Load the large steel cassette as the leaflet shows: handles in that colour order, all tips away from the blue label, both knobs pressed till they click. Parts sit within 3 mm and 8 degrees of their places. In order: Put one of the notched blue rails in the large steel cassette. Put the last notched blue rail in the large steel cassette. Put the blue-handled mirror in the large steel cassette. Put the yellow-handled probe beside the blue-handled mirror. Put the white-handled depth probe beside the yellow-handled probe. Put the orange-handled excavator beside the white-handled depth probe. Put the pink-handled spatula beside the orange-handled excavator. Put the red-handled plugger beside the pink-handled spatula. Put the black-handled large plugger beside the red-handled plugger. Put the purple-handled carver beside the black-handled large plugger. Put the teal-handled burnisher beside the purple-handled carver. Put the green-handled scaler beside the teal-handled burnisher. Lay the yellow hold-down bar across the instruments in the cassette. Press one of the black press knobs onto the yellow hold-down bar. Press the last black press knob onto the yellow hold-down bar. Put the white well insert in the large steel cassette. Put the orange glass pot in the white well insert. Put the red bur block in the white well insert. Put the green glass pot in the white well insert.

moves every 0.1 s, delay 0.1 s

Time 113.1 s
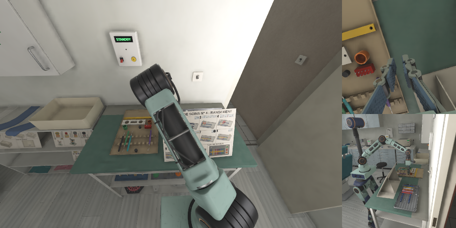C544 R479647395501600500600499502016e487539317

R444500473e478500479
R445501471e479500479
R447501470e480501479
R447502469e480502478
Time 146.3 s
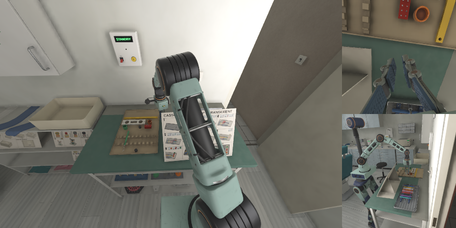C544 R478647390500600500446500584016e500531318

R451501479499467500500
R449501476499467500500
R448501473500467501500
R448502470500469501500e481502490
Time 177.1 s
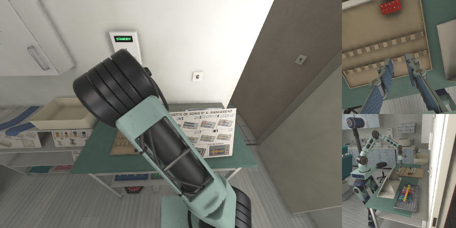C544 R451640356499600501600501503028e478523285

R476517459
R483524472
R490527484
R496523494
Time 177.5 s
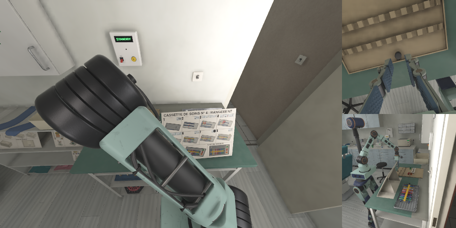C544 R443650343500600501600500503028e474525280

R499516499
R501509500
hold
hold
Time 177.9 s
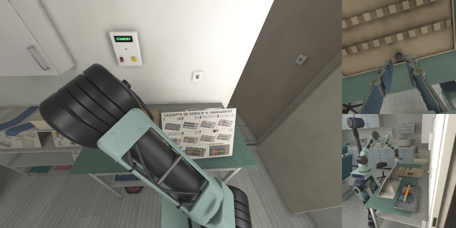C544 R443654342500600500600500503028e473527282

hold
R500505500
R500511500
R500516500
R500517500
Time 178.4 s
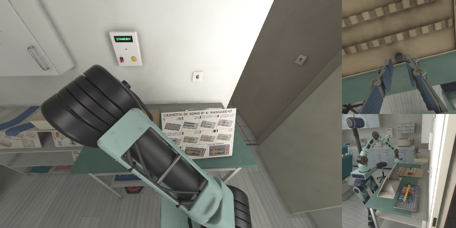C544 R443657342500600500600500503028e471528283

R500514500
R500510500
R500505500
hold
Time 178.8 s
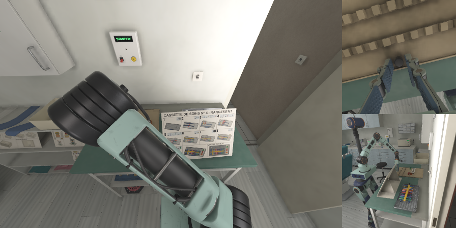C544 R443663342500600500600500503028e470531285

R500500500
R500500500500500500479
hold
hold
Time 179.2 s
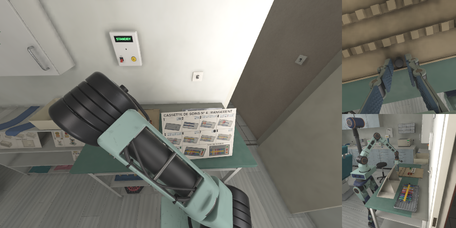C544 R443663342500600500600500503026e470531285

hold
hold
hold
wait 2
R500492500
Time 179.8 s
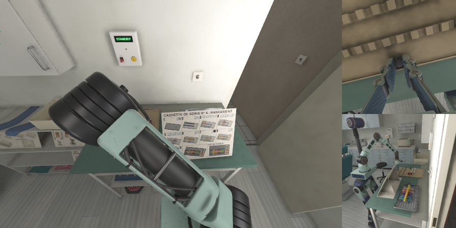C544 R443663342500600500600500503017e470531285

R500483502e503493492
R504473507
R508469515
R516472530
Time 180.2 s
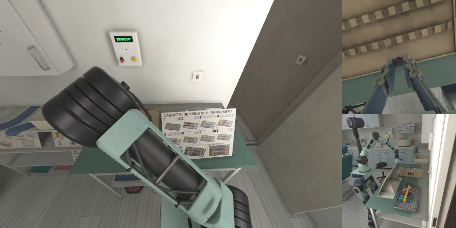C544 R444653345499600501600501503017e473527283

R523477544
R527485552
R528491553
R529495554
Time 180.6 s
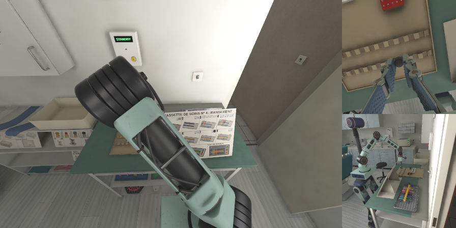C544 R456645366500600500600500503017e478528295

R530497553e506517532
R533499551
R536499548
R542499545
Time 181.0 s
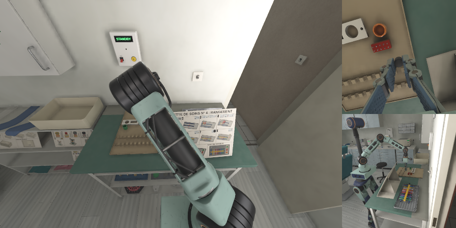C544 R470644388500600499600500503017e482536310

R546499540502500500500
R550500533
R554500528
R557500522
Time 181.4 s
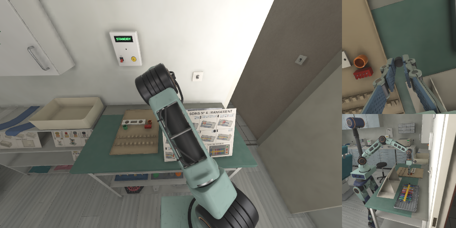C544 R492644403500600501600500503017e492540321

R559500515e524502515
R560501509e523501512
R560501506
R562501505
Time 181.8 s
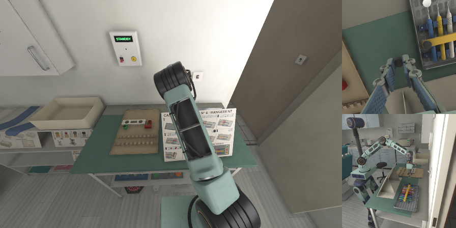C544 R518644408500600501600500503017e504540327

R561501504
R561501504
R561501504
R561501503e528508511
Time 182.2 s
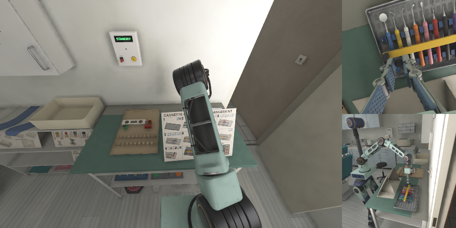C544 R544645410500600501600500503017e517541332

R561501504
R560501504
R560502504
R557503504
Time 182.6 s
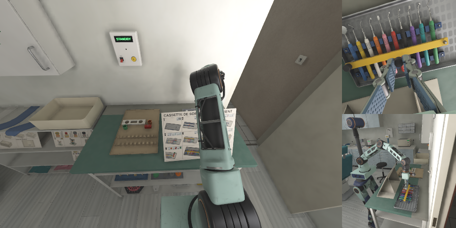C544 R568645411500600501600500503017e528545335

R553505504
R544507503
R535509502
R522512502
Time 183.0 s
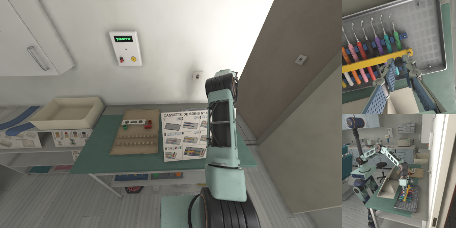C544 R590648412500600501600500503017e546555339

R510512501
R503508501
hold
hold
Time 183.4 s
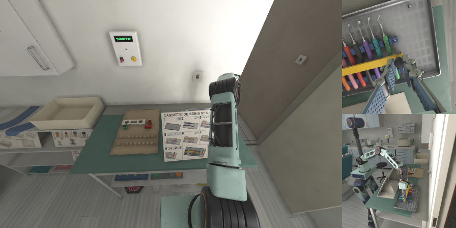C544 R593652412500600501600500503017e548558340

R500501500
R500503500
R500505500
R500506500
R500506500
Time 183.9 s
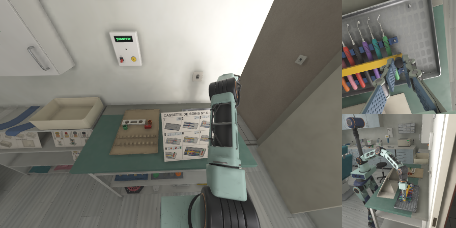C544 R593653412500600501600500503017e548558340

R500506500
R500505500
R500505500
R500506500
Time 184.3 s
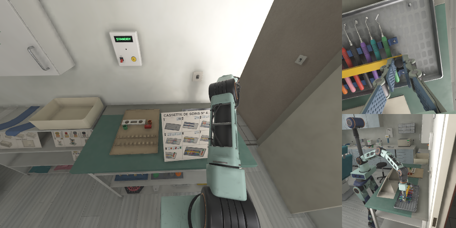C544 R593656412500600501600500503017e548559340

R500507500
R500509500499501500500e497507503
hold
hold
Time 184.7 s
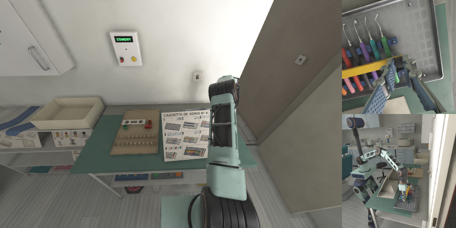C544 R594656413500600501600500503017e548561342

R500509500500500500500
hold
hold
R500507500
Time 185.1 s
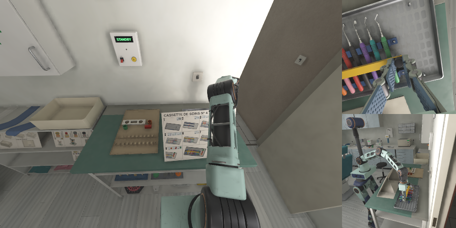C544 R594656413500600501600500503017e547560342

R500505500499500500510
hold
hold
hold
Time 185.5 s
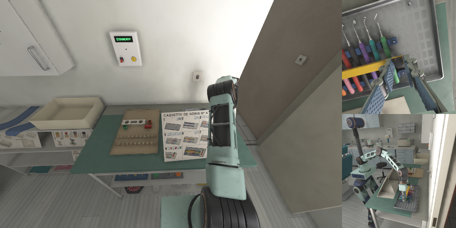C544 R594657412500600501600500503027e547561341

hold
hold
R500495500
R499485500
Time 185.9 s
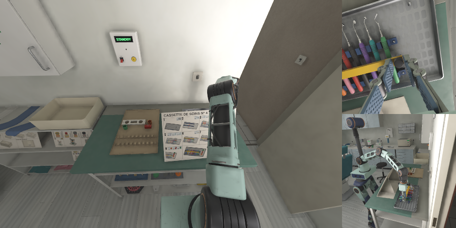C544 R593656412500600501600500503027e547560341

R497472500
R492463499
R478460498
R463463498500500500540
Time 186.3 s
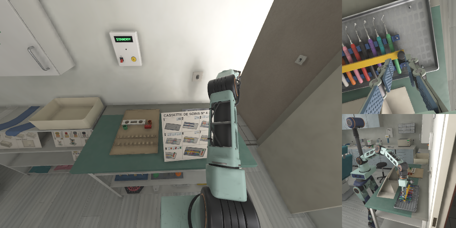C544 R589642412500600501600500503027e543552338

R450474497500500500540
R443487496500500500540e461477488
R439496496501500500540e460481488
R438499496501500500540e463484487
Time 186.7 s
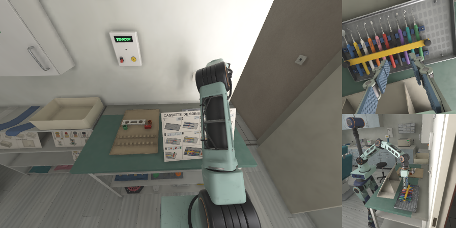C544 R569634411501600502600499503051e532543334

R439501496501500500536e466487487
R440501496e468490488
R439502496501500501500e470492488
R439501496
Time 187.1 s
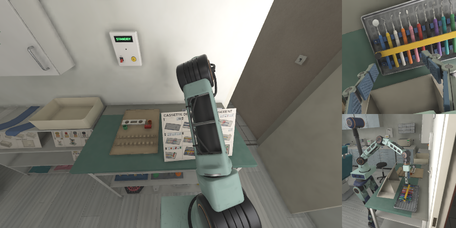C544 R539635409501600504600499503094e513536326

R438501496501500501500
R440501496501500500500
R440501496501500500500
R438502496502500501500
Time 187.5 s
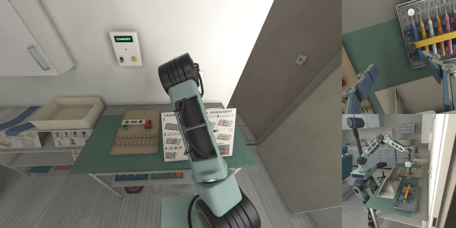C544 R512635407500600506600499502094e501534321

R438502496e472505489
R439502496501499500500
R439501497501499500500
R439501496502500500500
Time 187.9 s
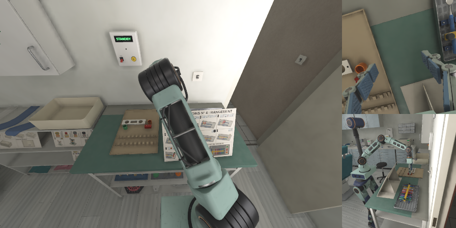C544 R485636406500600508600499503094e490537317

R439501496502500501500
R439502496502500501500
R438502497
R439502496501500500500e477522497
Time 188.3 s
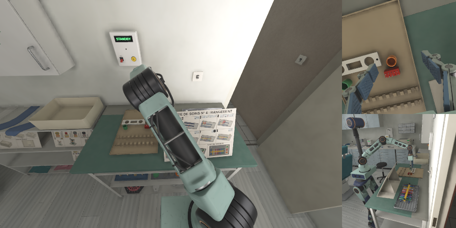C544 R459636404500599511600500503094e480543315

R439504496502500500500e476526499
R440509497e479532502
R447518498
R457527498501499501500
